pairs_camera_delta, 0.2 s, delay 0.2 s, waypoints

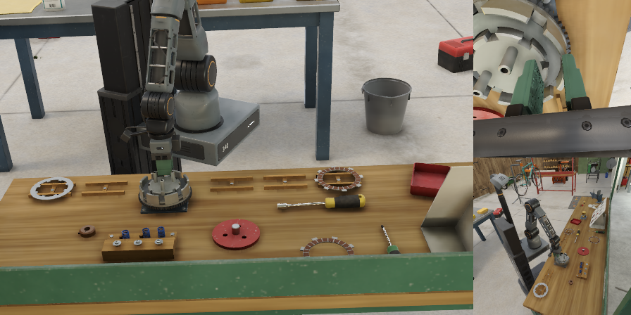R -196 28 1725, 5 87 49, 0 -49 87, 24. Base. Camera 1740, -4 -87 -49

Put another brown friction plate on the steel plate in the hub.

position x=+22 y=-31 z=-14 rotation rx=-0.1 ry=-0.2 rz=+0.2 grip=+15 | base forward=+0 left=+0 turn_left=+0.0
